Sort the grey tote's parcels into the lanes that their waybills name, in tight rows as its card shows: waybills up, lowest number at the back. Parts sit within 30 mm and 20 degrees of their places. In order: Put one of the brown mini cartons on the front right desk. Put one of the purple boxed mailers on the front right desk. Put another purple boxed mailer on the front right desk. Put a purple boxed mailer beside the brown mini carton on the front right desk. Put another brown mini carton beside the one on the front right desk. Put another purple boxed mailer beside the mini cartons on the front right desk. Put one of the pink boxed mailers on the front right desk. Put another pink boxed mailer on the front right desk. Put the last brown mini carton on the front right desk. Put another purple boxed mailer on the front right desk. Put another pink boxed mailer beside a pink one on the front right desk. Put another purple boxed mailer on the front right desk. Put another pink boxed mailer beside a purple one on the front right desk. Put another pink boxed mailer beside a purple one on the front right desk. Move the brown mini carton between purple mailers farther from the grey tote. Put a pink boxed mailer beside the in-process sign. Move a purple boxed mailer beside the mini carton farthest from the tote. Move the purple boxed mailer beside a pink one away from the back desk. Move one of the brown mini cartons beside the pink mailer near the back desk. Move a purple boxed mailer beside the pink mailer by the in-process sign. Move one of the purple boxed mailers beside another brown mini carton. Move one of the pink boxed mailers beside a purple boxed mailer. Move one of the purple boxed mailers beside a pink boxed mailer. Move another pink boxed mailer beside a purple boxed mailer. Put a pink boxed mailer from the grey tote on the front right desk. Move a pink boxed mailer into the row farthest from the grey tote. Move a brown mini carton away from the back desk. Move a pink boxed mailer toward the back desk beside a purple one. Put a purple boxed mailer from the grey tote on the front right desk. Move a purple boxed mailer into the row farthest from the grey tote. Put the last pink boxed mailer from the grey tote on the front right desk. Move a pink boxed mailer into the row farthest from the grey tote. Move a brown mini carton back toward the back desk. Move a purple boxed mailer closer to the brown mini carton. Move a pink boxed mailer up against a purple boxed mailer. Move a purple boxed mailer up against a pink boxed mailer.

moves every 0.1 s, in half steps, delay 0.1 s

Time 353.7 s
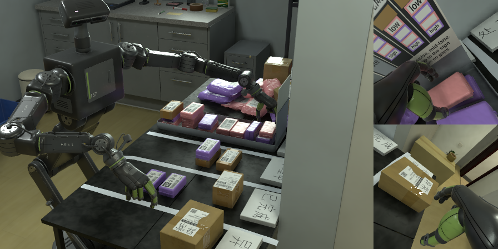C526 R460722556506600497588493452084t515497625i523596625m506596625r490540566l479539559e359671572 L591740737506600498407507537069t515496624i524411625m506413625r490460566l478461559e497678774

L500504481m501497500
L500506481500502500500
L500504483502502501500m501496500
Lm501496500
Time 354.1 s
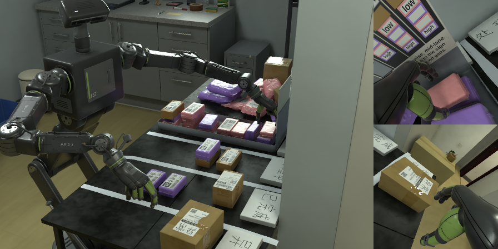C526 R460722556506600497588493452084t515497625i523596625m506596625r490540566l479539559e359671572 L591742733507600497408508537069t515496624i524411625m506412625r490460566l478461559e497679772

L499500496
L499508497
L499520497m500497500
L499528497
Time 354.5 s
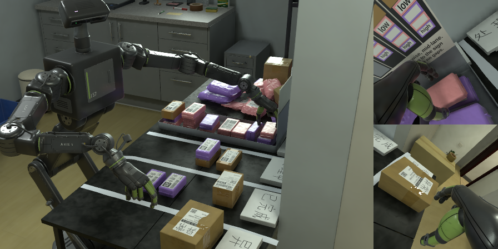C526 R460722556506600497588493452084t515497625i523596625m506596625r490540566l479539559e359671572 L591744732507600497408507538070t515496624i524411625m507411626r490460566l478461559e498680771

L499532497
L498544499
L498554499m500497499
L497556501
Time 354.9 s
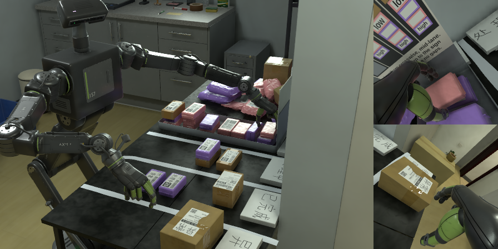C526 R459721555507600497588493452084t515497625i523596625m506596625r490540566l479539559e359671572 L591744732507600497407508537070t513496624i524411625m506411626r490460566l478461559e498681769

Lt502499501
Lt503499501
hold
L499548502t503499502
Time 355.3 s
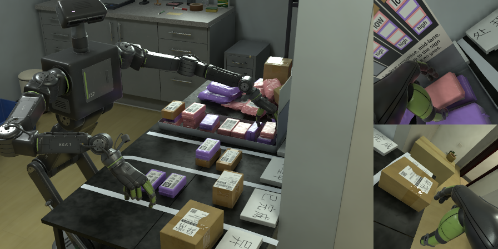C526 R459721556506600497588493452084t515497625i523596625m506596625r490540566l479539559e359671571 L591744732505600497407506537069t513495623i524411625m506411625r490460566l478461559e498682768

L497518503t504499502
L494484506
L485464520t504502501
L472454533t501502500m500500499
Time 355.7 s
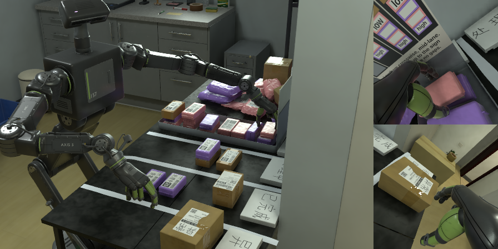C526 R461722555506600497588493452084t515497625i523596625m506596625r490540566l479539559e359671572 L589741735505600498408506538070t517495625i524411625m506408625r490460566l478461559e497679774

L472468526t498501499m500502500
L486484510
Lm500502501
hold
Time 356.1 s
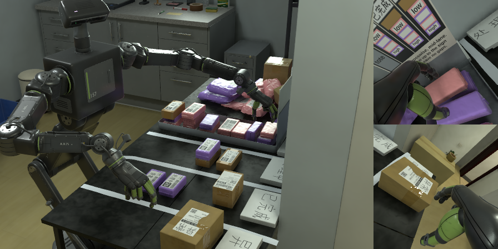C526 R460721556506600496588493452084t515497625i523596625m506596625r490540566l479539559e359671572 L587738737506600498408507538070t515496625i524411625m506410625r490460566l478461559e494677780

hold
hold
hold
L497496503
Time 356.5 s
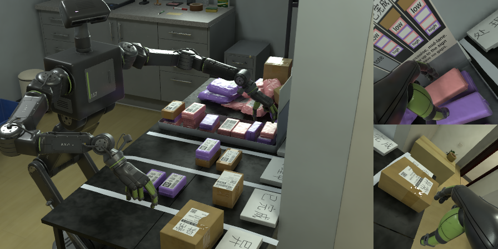C526 R460722556506600496588493452084t515497625i523596625m506596625r490540566l479539559e359671572 L587738737506600497408507538070t515496624i524411625m506411625r490460566l478461559e494677780

hold
hold
hold
hold
L481502500499502497500t500507500i500493500m500493500
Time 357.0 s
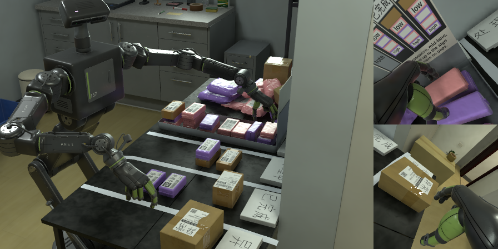C526 R460722556506600497588493452084t515497625i523596625m506596625r490540566l479539559e359671572 L587738737506600497408507538070t515496624i524411625m506411625r490460566l478461559e494677780

L466506501499504497500
L459510503499506497500
L457510502499506497500
L457512502499506497500
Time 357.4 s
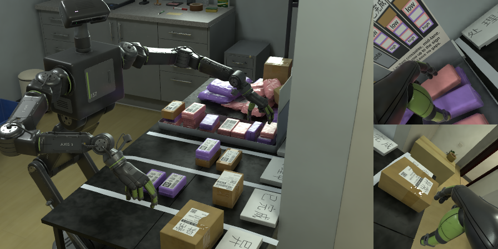C526 R460722556506600497588493452084t515497625i523596625m506596625r490540566l479539559e359671572 L579740738508600496409509541083t515503624i524404625m506404625r490460566l478461559e490675787

L459512503499506497500
L461512503
L463508502498504499500
L477504500
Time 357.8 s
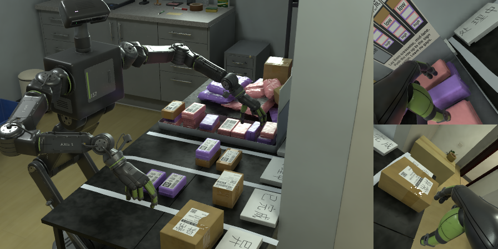C526 R460722556506600497588493452084t515497625i523596625m506596625r490540566l479539559e359671572 L570743738509599495411511544084t515503624i524404625m506404625r490460566l478461559e486673793

hold
hold
hold
hold
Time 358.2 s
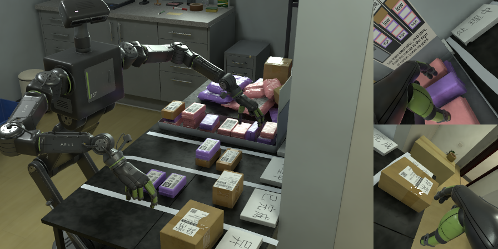C526 R460722556506600497588493452084t515497625i523596625m506596625r490540566l479539559e359671572 L570744738509599495411510545084t515503624i524404625m506404625r490460566l478461559e485673793

hold
L498506499
L498514499
L500518500e507502492
L499518502
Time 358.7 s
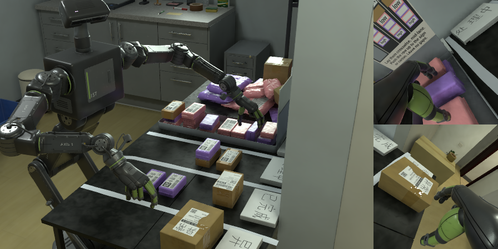C526 R460722556506600497588493452084t515497625i523596625m506596625r490540566l479539559e359671572 L570747738509599495411510544084t515503624i524404625m506404625r490460566l478461559e486674792

L500516500
L498514499
L498506499
hold
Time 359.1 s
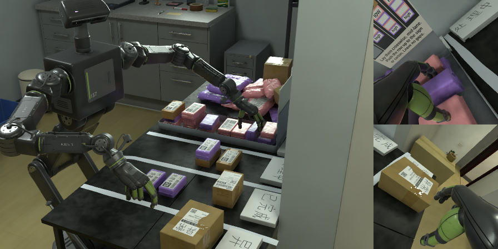C526 R460722556506600497588493452084t515497625i523596625m506596625r490540566l479539559e359671572 L570750738509599495411511544083t515503624i524404625m506404625r490460566l478461559e487675791

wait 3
Lt500495500i500505500m500505500
hold
Li500505500m500505500
Lt500496500i500506500m500505500
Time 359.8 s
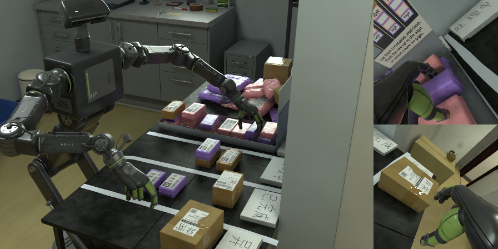C526 R460722556506600497588493452084t515497625i523596625m506596625r490540566l479539559e359671572 L570750738509599495411511544074t515498625i524409625m506409625r490460566l478461559e487675791

Lt500496500i500506500m500505500
Lt500496500i500506500m500505500
Lt500496500i500506500m500505500
Lt500496500i500505500m500505500
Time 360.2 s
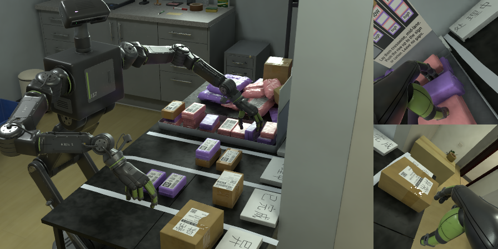C526 R460722556506600497588493452084t515497625i523596625m506596625r490540566l479539559e359671572 L570750738509599495411510545064t515494624i524416625m506414625r490460566l478461559e487675791

Lt500496500i500505500m500505500
Lt500496500i500501500m500505500
Lt500496500i500499500m500505500
Lt500496500m500501500
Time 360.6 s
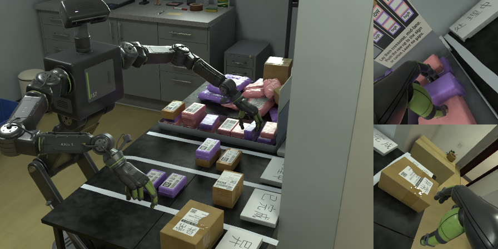C526 R460722556506600497588493452084t515497625i523596625m506596625r490540566l479539559e359671572 L571750738509599495411510544054t515488624i524418625m506420626r490460566l478461559e487675791

Lt500496500i500499500m500499500
Lt500496500
Lt500496500
Lt500496500
Lt500496500
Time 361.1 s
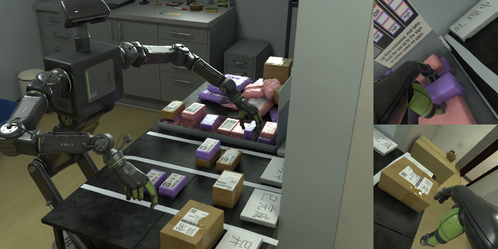C526 R460722556506600497588493452084t515497625i523596625m506596625r490540566l479539559e359671572 L570750738509599495411510544050t515484624i524418625m506419626r490460566l478461559e487675791

Lt500496500
Lt499496500
Lt499496500
hold
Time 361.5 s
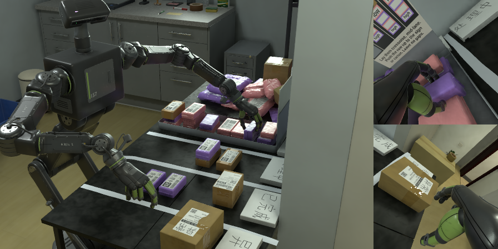C526 R460722556506600497588493452084t515497625i523596625m506596625r490540566l479539559e359671572 L570750738509599495411510544045t515479625i524418625m506419626r490460566l478461559e487675791

Lt500496500
hold
Lt500496500
Lt500496500
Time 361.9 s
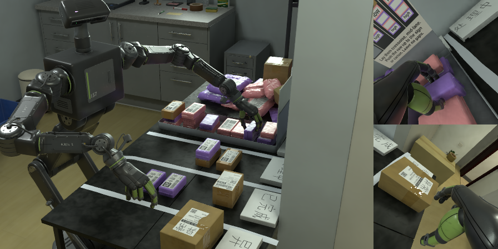C526 R460722556506600497588493452084t515497625i523596625m506596625r490540566l479539559e359671572 L570750738509599495411510544042t515475625i524418625m506419626r490460566l478461559e487675791

Lt500496500
Lt500500499i500501500m500501500
Lt501489497i499507500m500507499r500500498l501499499
Lt502477492i499513499m500513497r500500497l501499497
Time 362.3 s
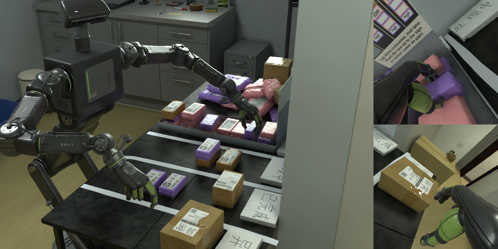C526 R460722556506600497588493452084t515497625i523596625m506596625r490540566l479539559e359671572 L570750738509599495411510544039t515473624i524419625m506419626r490460566l479461559e487675791

Lt503470488i499516497m499517495r500500497
Li499515498r500500497l501500497
Lt503471489i499516498r500500497l500500498
Lm500516496r500500497l500500498
Lr500500497l500500498
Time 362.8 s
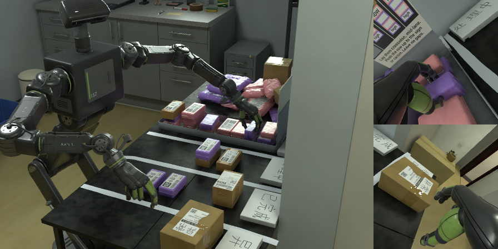C526 R460722556506600497588493452084t515497625i523596625m506596625r490540566l479539559e359671572 L570750738509599495411510544035t515471624i524421625m506421625r490460562l479461555e487675791

Lt503471488r500500497l500499498
hold
Lr500499498l500499498
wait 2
Lr499499499l500499499
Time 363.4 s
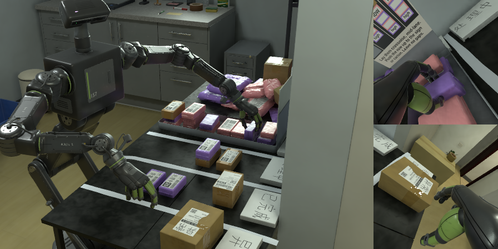C526 R460722556506600497588493452084t515497625i523596625m506596625r490540566l479539559e359671572 L570750738509599495411510544035t515471624i524421626m507421625r490459557l478458551e487675791

hold
L498498499
Lr500499499
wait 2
L498480499
L498460499
L498436499
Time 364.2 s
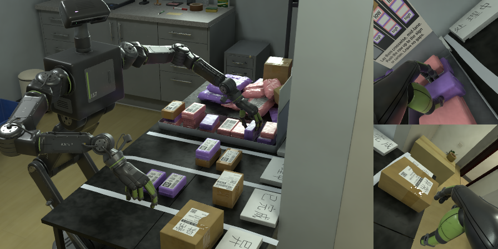C526 R461722556506600497588493452084t515497625i523596625m506596625r490540566l479539559e359671572 L570745738509599495411510544035t515471624i524421626m507421625r490458556l478458551e486673792

L498424499
L497424501
L497432501
L498448499
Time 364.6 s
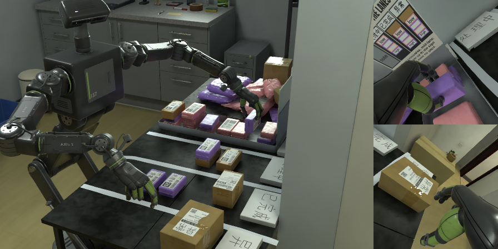C526 R460722556506600497588493452084t515497625i523596625m506596625r490540566l479539559e359671572 L570731738509599495411511544035t515471624i524421626m507421625r490458556l478458551e484669795

L498464499
L498482499
L497492501
hold
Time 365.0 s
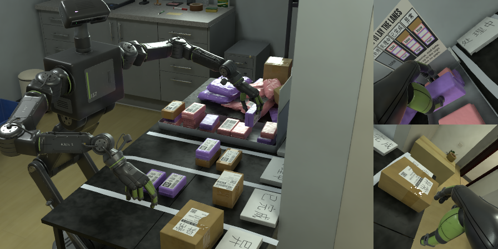C526 R460722556506600497588493452084t515497625i523596625m506596625r490540566l479539559e359671572 L570727738509599495411510545035t515471624i524421626m507421625r490458556l478458551e484667796

hold
Lt502472489i499516497r500499499 B499500500
B491503503
B477508508
B463512512
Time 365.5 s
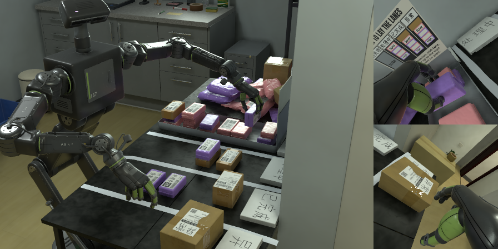C526 R460723557506600497588494453084t515497625i523596625m506596625r490540566l479539559e357671575 L569727740509600495411510544035t515471624i524421625m507421625r490457556l478458551e480667801

B457514513
B459514513
B469511510
B485505505
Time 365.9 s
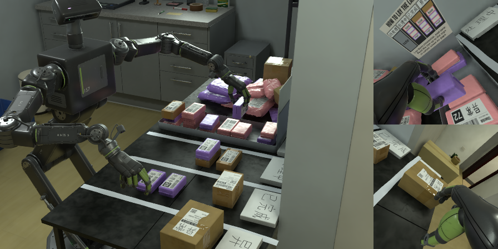C526 R452720577507600496590492456084t515497625i523596625m506596625r490540566l479539559e351671588 L554726764510599495409511540035t515471624i524421625m507421625r490457556l478458551e465667818

hold
hold
hold
hold
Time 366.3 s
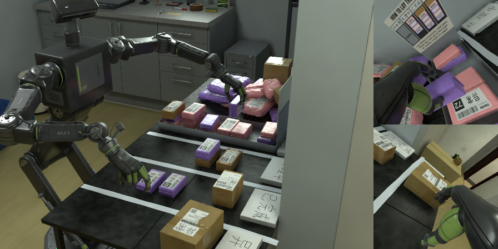C526 R454723576506600497590494457084t515497625i523596625m506596625r490540566l479539559e351671588 L555727763509599496409510540035t515471624i524421625m507421625r490457556l478458551e465667818

hold
hold
hold
hold
